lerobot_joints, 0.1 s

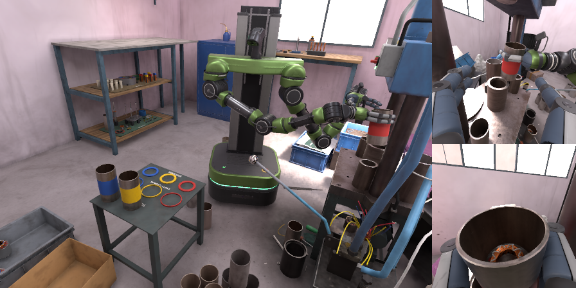R joints -58 64 57 59 -53 35, 472 580 771, 47 88 6, 87 -47 13, 30, tips 0 -26 142, 12 20 143, -12 22 143. L joints 97 35 126 129 -104 77, 266 566 762, 99 9 -5, 9 -100 2, 109, tips 0 64 145, 12 -63 147, -12 -62 147. Torso joints 10. Base. Camera 1541 -83 1119, -89 -7 -45, -10 99 4
{"right_j1.pos": -58.5, "right_j2.pos": 64.2, "right_j3.pos": 57.4, "right_j4.pos": 59.1, "right_j5.pos": -52.9, "right_j6.pos": 35.0, "right_grip.pos": 24, "right_thumb_x.pos": 0.0, "right_thumb_y.pos": -25.9, "right_thumb_z.pos": 142.5, "right_index_x.pos": 11.5, "right_index_y.pos": 20.4, "right_index_z.pos": 142.8, "right_middle_x.pos": -11.5, "right_middle_y.pos": 22.1, "right_middle_z.pos": 143.2, "left_j1.pos": 96.5, "left_j2.pos": 34.7, "left_j3.pos": 125.7, "left_j4.pos": 129.4, "left_j5.pos": -104.5, "left_j6.pos": 77.4, "left_grip.pos": 87, "left_thumb_x.pos": 0.0, "left_thumb_y.pos": 63.8, "left_thumb_z.pos": 145.4, "left_index_x.pos": 11.5, "left_index_y.pos": -62.7, "left_index_z.pos": 147.0, "left_middle_x.pos": -11.5, "left_middle_y.pos": -62.5, "left_middle_z.pos": 146.8, "t1.pos": 9.8, "forward.pos": 0.0, "left.pos": 0.0, "turn_left.pos": 0.0}

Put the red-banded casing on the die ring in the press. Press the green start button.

{"right_j1.pos": -61.1, "right_j2.pos": 70.4, "right_j3.pos": 45.8, "right_j4.pos": 61.0, "right_j5.pos": -51.9, "right_j6.pos": 30.1, "right_grip.pos": 12, "right_thumb_x.pos": 0.0, "right_thumb_y.pos": 2.8, "right_thumb_z.pos": 131.4, "right_index_x.pos": 11.5, "right_index_y.pos": 2.9, "right_index_z.pos": 138.0, "right_middle_x.pos": -11.5, "right_middle_y.pos": 2.6, "right_middle_z.pos": 137.6, "left_j1.pos": 96.6, "left_j2.pos": 35.7, "left_j3.pos": 125.8, "left_j4.pos": 128.5, "left_j5.pos": -104.9, "left_j6.pos": 78.2, "left_grip.pos": 87, "left_thumb_x.pos": 0.0, "left_thumb_y.pos": 64.0, "left_thumb_z.pos": 145.3, "left_index_x.pos": 11.5, "left_index_y.pos": -63.1, "left_index_z.pos": 146.9, "left_middle_x.pos": -11.5, "left_middle_y.pos": -62.5, "left_middle_z.pos": 146.6, "t1.pos": 10.3, "forward.pos": 0.0, "left.pos": -0.1, "turn_left.pos": 0.0}
